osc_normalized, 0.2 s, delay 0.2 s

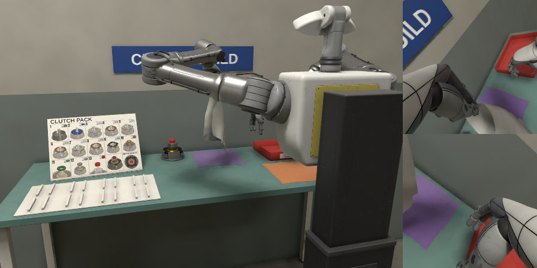R 630 -9 182, 0 0 -100, 100 0 0, 69, tips 12 8 134, 26 94 135, 7 93 136, -11 44 71. L 649 206 385, 0 0 -100, -82 57 0, 0, tips 17 -45 135, 20 -56 136, 7 -49 68, -11 -46 60. Base. Camera -825 635 564, 94 -23 -25, -24 -97 0

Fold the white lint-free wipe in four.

[0.027, 0.010, -0.002, 0.017, 0.032, 0.107, -0.33, 0.000, 0.000, 0.000, 0.000, 0.000, 0.000, 0.000, 0.000, 0.000, 0.000, 0.000, 0.000, -0.030, -0.007, -0.008, 0.000, -0.003, -0.219, 1.00, 0.000, 0.000, 0.000, 0.000, 0.000, 0.000, 0.000, 0.000, 0.000, 0.000, 0.000, 0.000, 0.000, 0.000, 0.000]
